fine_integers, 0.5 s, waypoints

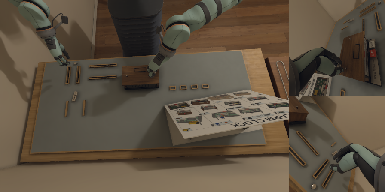R 469 -319 138, -1 0 -100, 100 9 -1, 16, tips 13 25 105, 18 54 105, 3 54 105. L 549 76 124, 0 0 -100, -71 70 0, 7, tips 13 -28 104, 20 -47 105, 5 -49 105. Base. Camera 813 46 682, -27 -3 -96, 5 100 -5
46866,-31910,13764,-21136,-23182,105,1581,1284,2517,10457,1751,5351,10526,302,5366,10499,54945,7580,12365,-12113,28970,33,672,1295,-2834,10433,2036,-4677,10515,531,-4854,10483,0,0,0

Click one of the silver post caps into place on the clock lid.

46852,-31871,13783,-21136,-23187,107,1611,1212,2566,10461,1747,5305,10527,305,5289,10495,54961,7432,11266,-12093,28955,-32,0,1440,-3705,10194,1913,-4187,10330,514,-4488,10317,14,1,-1
